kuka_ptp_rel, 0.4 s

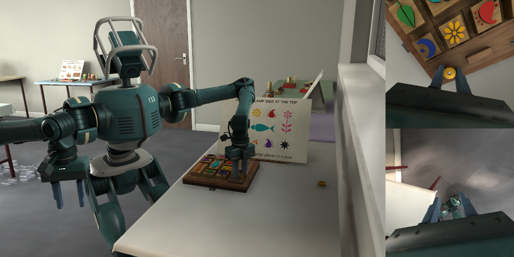R joints 110 69 -99 102 -81 99 -118, 430 -371 168, -1 0 -100, -50 -87 1, 46. L joints 108 58 -119 113 -86 75 44, 413 265 45, -1 0 -100, 16 99 0, 27. Torso joints 261. Base. Camera 1231 -543 580, -78 56 -29, 60 80 -4

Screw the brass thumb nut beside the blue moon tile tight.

L: PTP_REL {A1 -0.12, A2 -0.07, A3 0.16, A4 -0.15, A5 0.19, A6 0.19, A7 -49.50}
L: GRIP(17.9)
